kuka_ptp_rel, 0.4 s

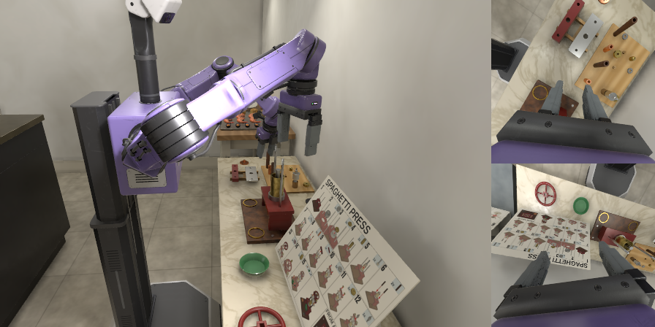R joints 148 59 61 99 -8 -137 65, 438 -312 412, 0 0 -100, -41 91 0, 94. L joints 122 28 58 104 -35 -106 28, 454 152 194, -8 30 -95, 94 35 3, 39. Torso joints 715. Base. Camera 229 -991 673, 12 90 -41, 99 -12 1

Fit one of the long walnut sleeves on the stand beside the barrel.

R: PTP_REL {A1 -0.03, A2 0.03, A3 0.01, A4 0.05, A5 -0.05, A6 0.04, A7 0.00}
L: PTP_REL {A1 -6.09, A2 3.39, A3 -1.79, A4 -6.52, A5 -8.62, A6 -2.60, A7 -13.57}
